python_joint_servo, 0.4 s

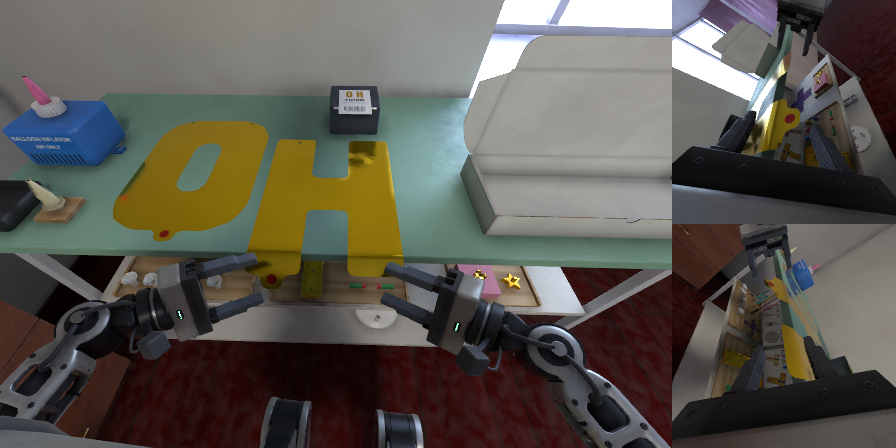R joints -19 32 -17 122 -88 36 -144, 332 -58 -1, 44 88 -18, 34 2 94, 54. L joints -33 30 8 120 -71 49 -159, 319 167 -5, 53 -83 -17, -34 -2 -94, 75. Torso joints 317. Base. Camera 116 8 405, 63 7 -77, 10 -99 0
right.servo_j([-0.329, 0.564, -0.291, 2.132, -1.534, 0.636, -2.521])
right.gripper.move(0.054)
left.servo_j([-0.584, 0.521, 0.137, 2.097, -1.241, 0.860, -2.768])
left.gripper.move(0.075)
torso.move(0.317)
base.move(0.000, 0.000, 0.000)

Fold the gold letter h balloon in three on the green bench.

right.servo_j([-0.196, 0.488, -0.406, 2.081, -1.709, 0.617, -2.375])
left.servo_j([-0.455, 0.513, -0.005, 2.082, -1.365, 0.775, -2.662])
